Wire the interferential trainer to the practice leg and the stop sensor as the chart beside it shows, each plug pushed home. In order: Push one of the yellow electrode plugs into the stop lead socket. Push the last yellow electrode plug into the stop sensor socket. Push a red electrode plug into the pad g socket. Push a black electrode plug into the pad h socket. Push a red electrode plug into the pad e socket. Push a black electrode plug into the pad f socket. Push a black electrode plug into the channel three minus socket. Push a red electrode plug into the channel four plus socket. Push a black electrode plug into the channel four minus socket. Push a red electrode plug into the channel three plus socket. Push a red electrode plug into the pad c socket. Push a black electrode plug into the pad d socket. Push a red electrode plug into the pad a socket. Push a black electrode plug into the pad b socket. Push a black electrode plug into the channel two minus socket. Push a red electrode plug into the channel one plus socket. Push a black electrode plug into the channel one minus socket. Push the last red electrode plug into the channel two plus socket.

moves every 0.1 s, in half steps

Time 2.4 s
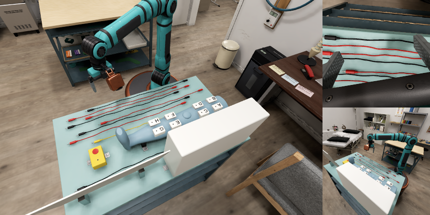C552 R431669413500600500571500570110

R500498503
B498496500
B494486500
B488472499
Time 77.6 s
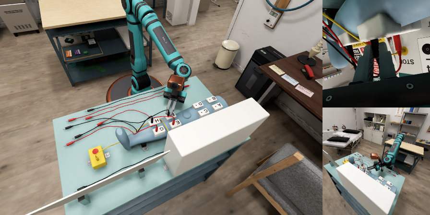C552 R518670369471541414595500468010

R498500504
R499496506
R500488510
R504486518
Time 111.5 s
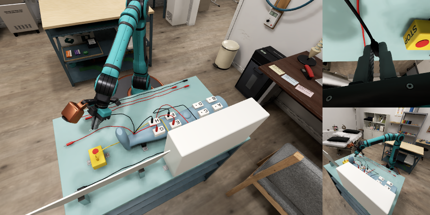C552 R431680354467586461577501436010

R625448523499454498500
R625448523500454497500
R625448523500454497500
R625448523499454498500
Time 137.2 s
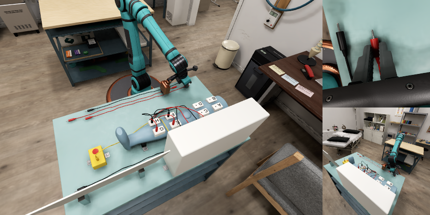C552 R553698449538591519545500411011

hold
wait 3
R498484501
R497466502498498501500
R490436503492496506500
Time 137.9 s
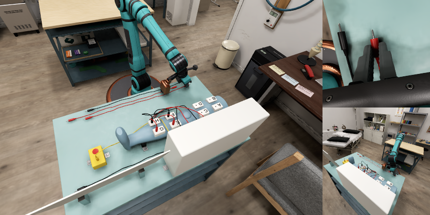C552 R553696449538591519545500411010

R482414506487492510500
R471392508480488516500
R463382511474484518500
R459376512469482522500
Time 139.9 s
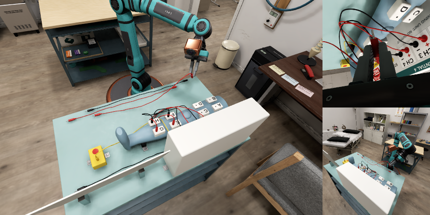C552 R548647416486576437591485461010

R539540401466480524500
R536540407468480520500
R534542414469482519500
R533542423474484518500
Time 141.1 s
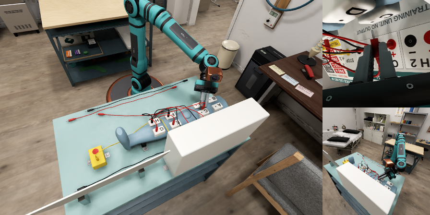C552 R561662377486544411599500485010

hold
hold
hold
R498498501
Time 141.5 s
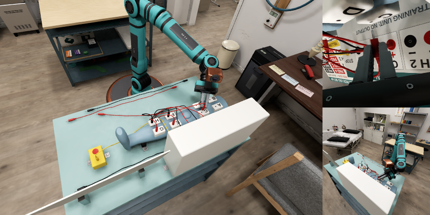C552 R562662376486544411599500485010

R498502501
R500506500
R500510500
R501512502
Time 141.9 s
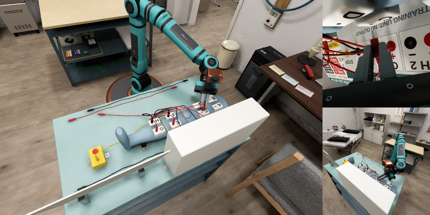C552 R562664376486544411599500485010

R500512503
R497510502
R497510502
R498510501
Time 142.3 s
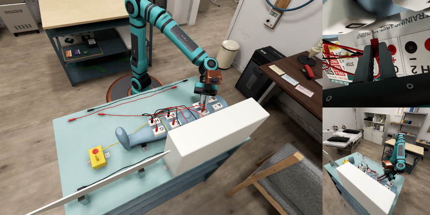C552 R562666376486543411599500485010

R498512501
R498514501500500500500
R498514501
R498514501
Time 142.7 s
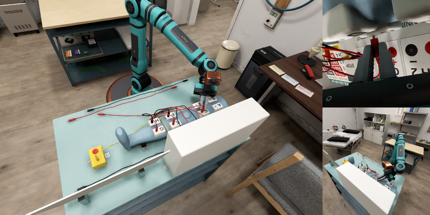C552 R562667376486542410599500485010

R498518501
R498520501
R498516501
R498516501
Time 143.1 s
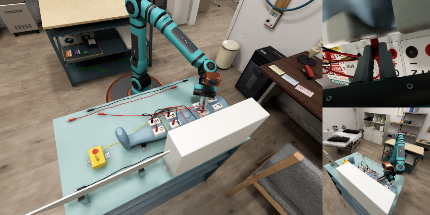C552 R562669376486541410599500485010

hold
hold
R498508501506500501510
R498500504
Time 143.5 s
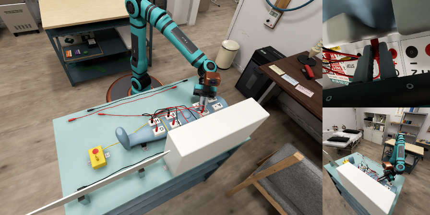C552 R562670376486541410599500485020

R499490506
R499486511
R499486518
R502482529503498500500
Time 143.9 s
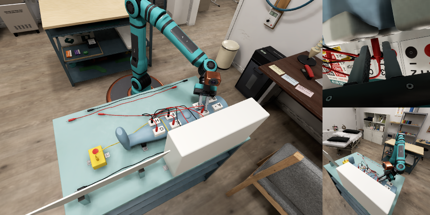C552 R562668377486543411599501485020

R504466550507494502500
R508454568509488505500
R506442579515482509500
R501438578520476512500
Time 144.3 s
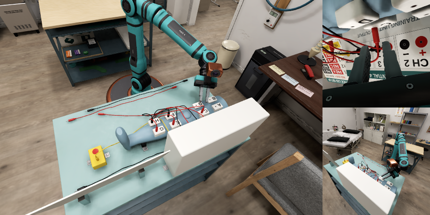C552 R563661388490547412600504491020

R479442560527472515500
R453454540528468516500
R420470512528468516500
R398482494525468516500
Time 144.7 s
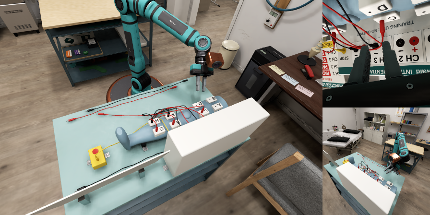C552 R556653396500561421598514511020

R384488479525468516500
R378490474525468519500
R375490474525468519500
R376492475522470518500
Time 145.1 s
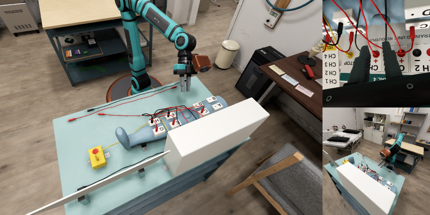C552 R535652392508573432592521533020

R376492475522470518500
R376494475520470519500
R375492474520470519500
R375492474520470519500
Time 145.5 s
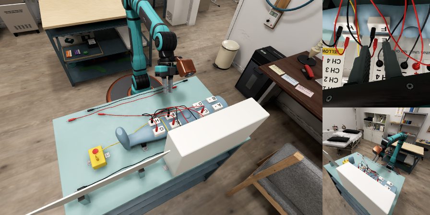C552 R513651387511582444582525552020

R375492474520470519500
R375494474518470519500
R377494470516470520500
R384494459516472520500
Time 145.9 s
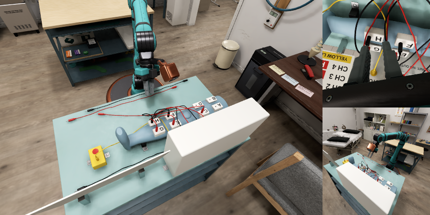C552 R491649382511589456567526569020

R397496441516472520500
R408498425516472520500
R420500408515472519500
R428500399513472520500
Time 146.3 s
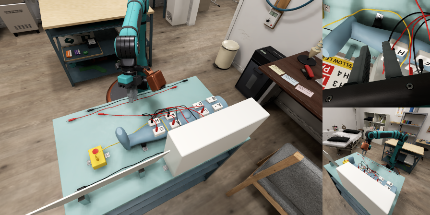C552 R474649370507594466550526583020

R433500392512474519500
R436498393510474520500
R436496393509474518500
R436496393509472518500
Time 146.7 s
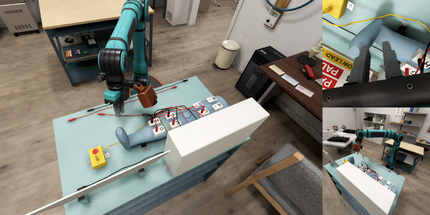C552 R462649350501597474533524591020

R433498392508472517500
R434498391505472516500
R433498392505474516500
R436496393505474516500
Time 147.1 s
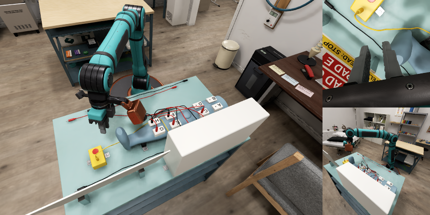C552 R450649330496598478514522597020

R434498391504474518500
R434498391502472516500
R433498392502474516500
R435500396501474514500
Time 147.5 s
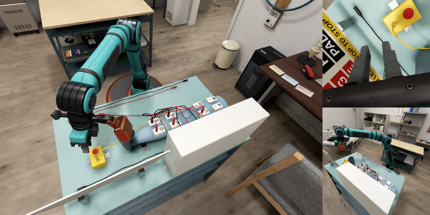C552 R438649310490597480495520598020

R443514405500474516500
R454532422498472514500
R468562449498474514500
R480588472497474512500
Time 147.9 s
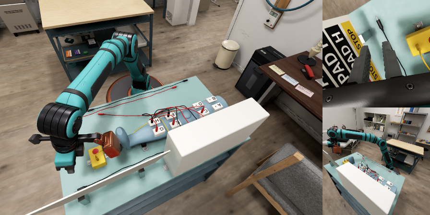C552 R429655294485596478477518596020

R491608489497474512500
R499616498496474511500
R500614503496476511500
R501606504495478509500
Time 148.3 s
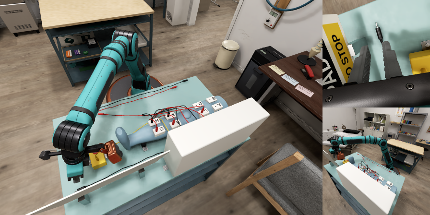C552 R428676293482595474461517590020

R501578504496482508500
R501554504498488504500
R500526503
hold
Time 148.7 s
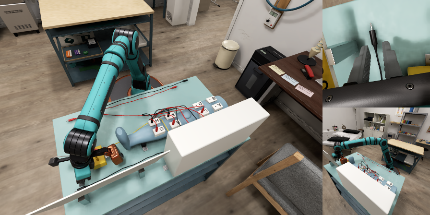C552 R428688293481594471452517586020

hold
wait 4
R501494504
hold
hold
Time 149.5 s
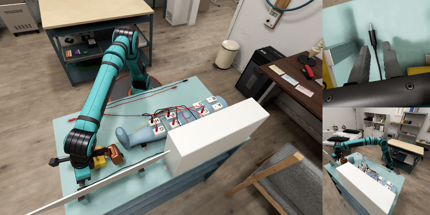C552 R428688293481594471452517586020

hold
hold
R500504497502500496495
R501512494504502492500
R501526489507502487500
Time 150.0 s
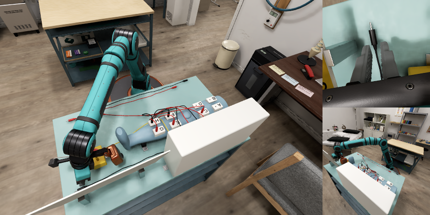C552 R428689292483594472453517587015

R499532486508502484500
R497536487508502484500
R496534488506502488500
R497524492
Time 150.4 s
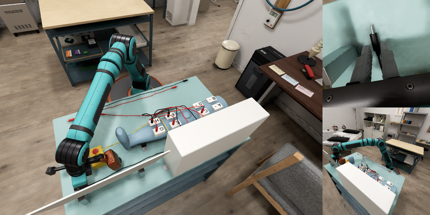C552 R427695290491597477456517588015

R496518495
hold
hold
R500498503500500500485
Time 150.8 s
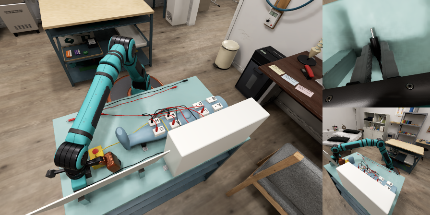C552 R427698289492597477456517588015

hold
hold
hold
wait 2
R500484503
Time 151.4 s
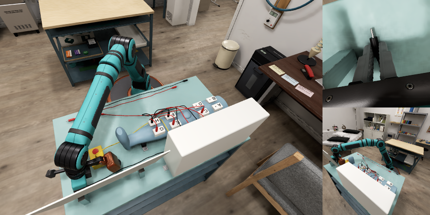C552 R427698289492597477456517588011

R500464503
R501432502
R501406502
R500384503
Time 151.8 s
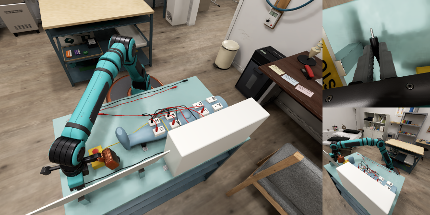C552 R427686289492597477456517588011

R500372503
R500366503497500500500
R498368501496502498500
R495380504491504495500
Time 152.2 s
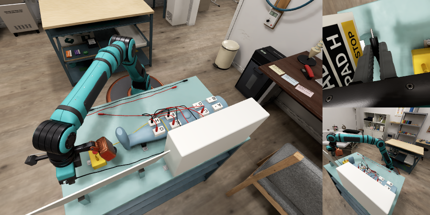C552 R427663289493597476457519588011

R491392505485508491500
R485408507476512486500
R482418506470514481500
R479426506465516479500
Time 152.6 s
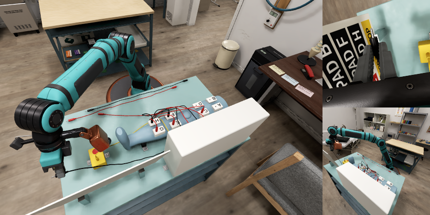C552 R424647289500593463466535587011

R479426506464518477500
R478426507464520477500
R478426507463520476500
R476424509464520477500
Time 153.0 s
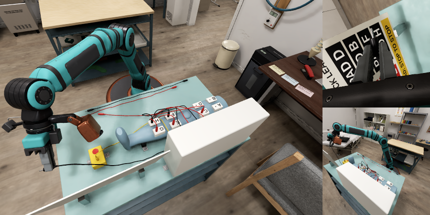C552 R420635290506582443483557580011

R476424509464520477500
R476422509466520476500
R476422509466520476500
R476420509466522476500
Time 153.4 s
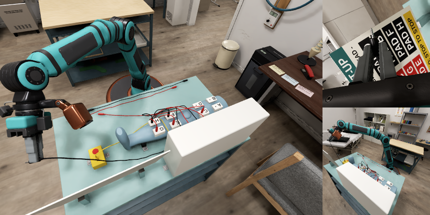C552 R416621291509567426502574568011

R475418510467522475500
R476410511469522476500
R477402516471520477500
R481390520473520478500
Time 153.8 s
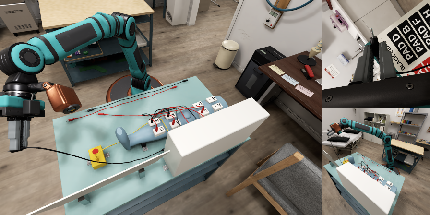C552 R412605293507551414522583551011

R483380524475520479500
R487370526477518480500
R490364529480518481500
R490364529481516482500
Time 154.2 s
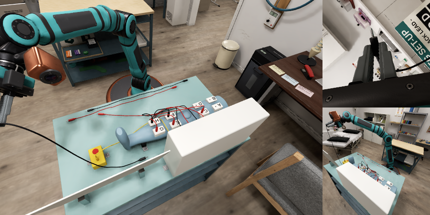C552 R409583297503539408538585537011

R488362530481516482500
R488364530481516482500
R486364531481518482500
R489366534482518481500
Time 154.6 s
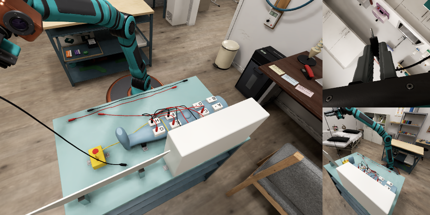C552 R407559302497528404551583523011

R488370540482518481500
R485388555481518479500
R481410573481520476500
R481434599479522473500
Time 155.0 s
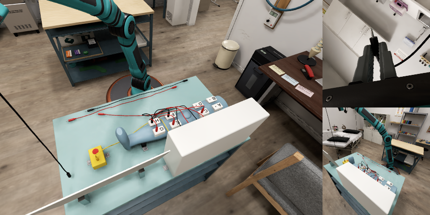C552 R404540311489519402564576508011

R482454619480524472500
R479468631482526471500
R477476633482526471500
R482484629484524470500
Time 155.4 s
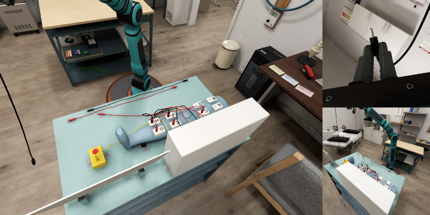C552 R401535334477510403577563488011

R493492623485522471500
R512508613489520473500
R536526597490518477500
R562546578494514482500
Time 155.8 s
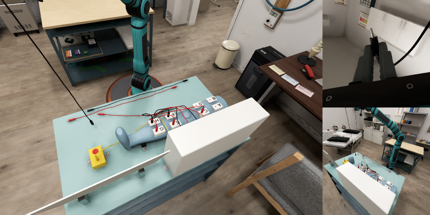C552 R404537353467507406584548474011

R579560568496510485500
R590568562497508487500
R594572561497508487500
R594572561496508488500
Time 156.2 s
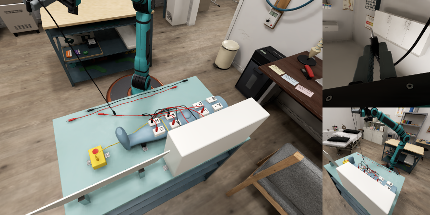C552 R420550363462507408586541468011

R594572561496508488500
R593572559497508487500
R593572559496508485500
R591572558496508485500
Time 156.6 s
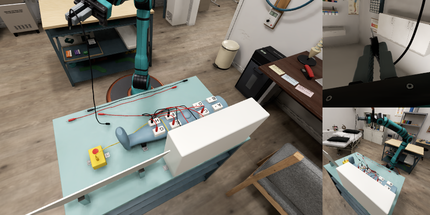C552 R435561372458508409586534463011

R593572559496508485500
R591572558497508487500
R591572558497508487500
R591572558497506487500
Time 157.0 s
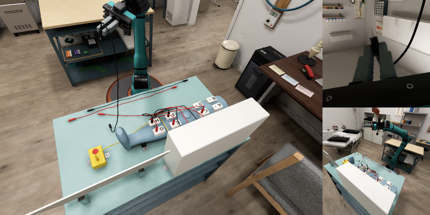C552 R454576384454509412587525457011

R593572556497506487500
R593572554499506488500
R590568546500504490500
R563548532
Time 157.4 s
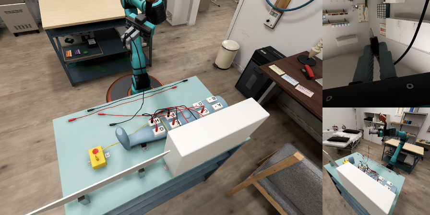C552 R471589393452510413587519454011

hold
hold
hold
hold
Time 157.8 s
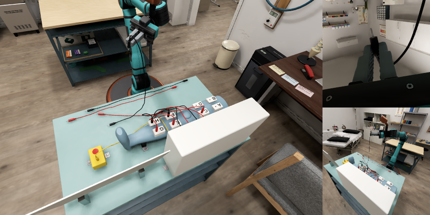C552 R473591394452511413587519454011

hold
hold
hold
R499500498
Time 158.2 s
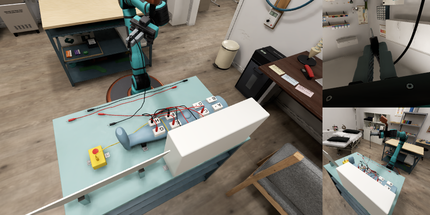C552 R473591394452511413587519454011

hold
hold
hold
hold
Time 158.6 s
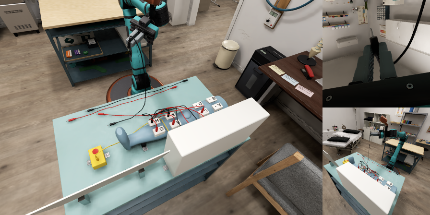C552 R473591394452511413587519454011

R535524518500502497500
R569550535499504496500
R596570547498504494500
R600572549499504493500
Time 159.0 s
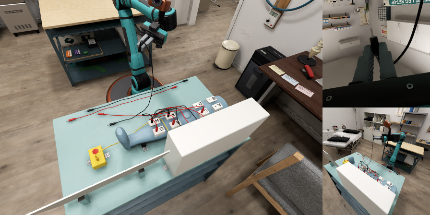C552 R484600400451512414587516453011

R601572547499504493500
R601572547501504492500
R601572547499504493500
R602572549499504493500
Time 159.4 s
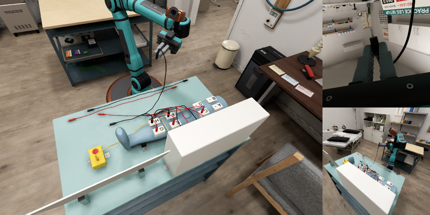C552 R503613408449513415586512450011

R602572549499504493500
R601572547499504493500
R600572546499504493500
R600572543499504493500
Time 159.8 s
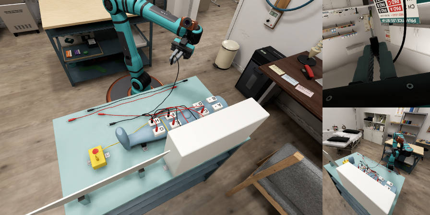C552 R521626416448515416585507449011

R600574530499504493500
R598576514499504493500
R596578493499504493500
R594580477499504493500
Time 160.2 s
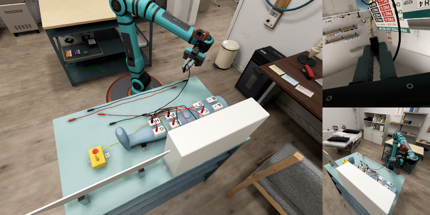C552 R539640418447516417584503447011

R588576463499504493500
R578572454499504493500
R562564446
R546554438
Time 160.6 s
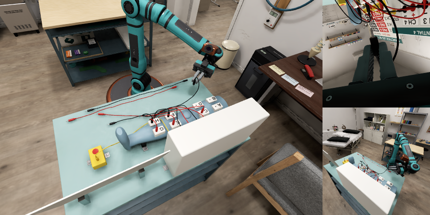C552 R553653409445518418583500445011

R532544434
R524538430
R514530433
R506524437
